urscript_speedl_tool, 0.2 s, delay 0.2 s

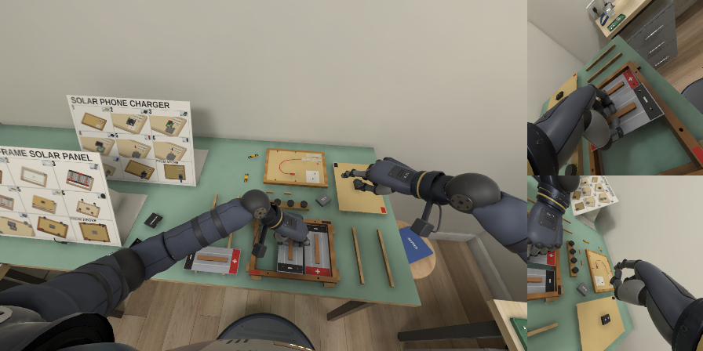R 273 487 342, -5 94 34, -71 -27 65, 0, tips 32 78 94, 29 109 121, 5 40 64, -10 37 59, -22 38 54. L 83 653 249, 0 100 0, -100 0 8, 2, tips 18 -34 106, 19 -57 108, 7 -45 62, -10 -43 56, -22 -42 51. Base. Camera 677, 0 79 62, 100 0 0

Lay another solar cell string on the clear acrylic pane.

speedl(in_tool([0.000, 0.000, 0.000, 0.00, 0.00, 0.00]), a=5) # right
rq_move(255) # right
set_thumb([0.000, 0.000, 0.000]) # right
set_index([0.000, 0.000, 0.000]) # right
set_middle([0.000, 0.000, 0.000]) # right
set_ring([0.000, 0.000, 0.000]) # right
set_little([0.000, 0.000, 0.000]) # right
speedl(in_tool([-0.006, -0.008, 0.018, -0.01, 0.20, -0.09]), a=5) # left
rq_move(255) # left
set_thumb([0.000, 0.000, 0.000]) # left
set_index([0.000, 0.000, 0.000]) # left
set_middle([0.000, 0.000, 0.000]) # left
set_ring([0.000, 0.000, 0.000]) # left
set_little([0.000, 0.000, 0.000]) # left
set_base([0.000, 0.000, 0.00])
